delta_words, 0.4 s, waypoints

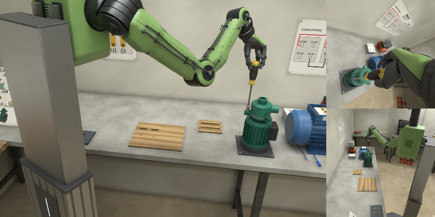R 385 381 1135, 10 96 -25, 84 5 54, 36, tips 14 22 124, 25 73 125, 6 73 125, -10 41 60. Base. Camera 767, 1 46 89, 100 -2 0

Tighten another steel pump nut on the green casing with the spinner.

R left 3 down 1 tipnear 15 ccw 30 tipright 13 close 1t500500500i499499500m500498500r500499506 B500500500
